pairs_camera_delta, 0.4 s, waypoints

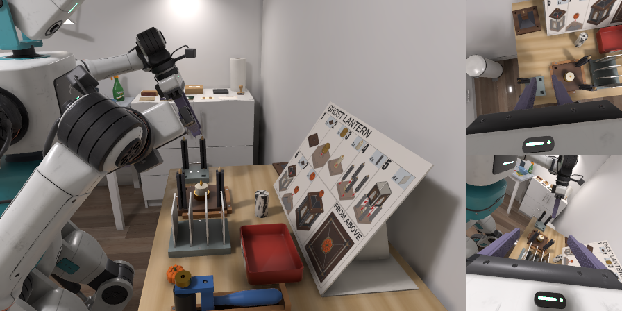R -137 -23 562, -3 0 100, 89 -46 2, 128. L -109 -78 895, 40 83 40, 9 39 -91, 40. Camera 469, 0 -92 -40

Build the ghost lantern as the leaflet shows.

R: position x=+0 y=+0 z=+0 rotation rx=-0.1 ry=+0.0 rz=+0.0 | L: position x=+12 y=-14 z=+82 rotation rx=+0.3 ry=-0.3 rz=-0.5
